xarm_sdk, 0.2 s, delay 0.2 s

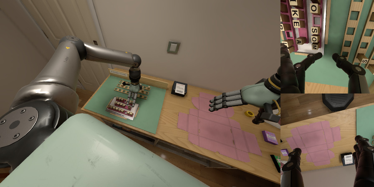R 437 -212 375, 0 0 -100, 0 100 0, 126, tips 0 -75 145, 23 74 147, 0 74 147, -23 74 147. L 492 279 92, -8 -1 -100, 99 14 -8, 23, tips 0 21 145, 23 -97 134, 0 -20 147, -23 -99 132. Base. Head 28 53. Camera 121 35 712, 53 28 -80, 47 -88 0
right.set_servo_cartesian([437.1, -212.2, 375.1, -180.0, -0.2, 180.0])
right.set_gripper_position(850)
right.move_thumb(0.0, -75.3, 145.1)
right.move_index(23.0, 73.6, 146.7)
right.move_middle(0.0, 73.6, 146.7)
right.move_ring(-23.0, 73.6, 146.7)
left.set_servo_cartesian([492.2, 279.4, 92.1, -175.3, -0.2, 98.1])
left.set_gripper_position(156)
left.move_thumb(0.0, 21.1, 144.7)
left.move_index(23.0, -97.2, 133.8)
left.move_middle(0.0, -19.7, 146.5)
left.move_ring(-23.0, -98.9, 132.5)
base.move(0.0, 0.0, 0.0)
head.move(27.9, 52.6)

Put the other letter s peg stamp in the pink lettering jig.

right.set_servo_cartesian([436.7, -212.2, 375.3, -180.0, -0.2, 180.0])
left.set_servo_cartesian([586.9, 271.5, 88.3, -175.2, -0.2, 98.2])
left.move_thumb(0.0, 21.6, 144.6)
left.move_index(23.0, -102.1, 129.2)
left.move_middle(0.0, -19.8, 146.4)
left.move_ring(-23.0, -102.4, 129.1)
base.move(-0.1, 0.1, 0.0)
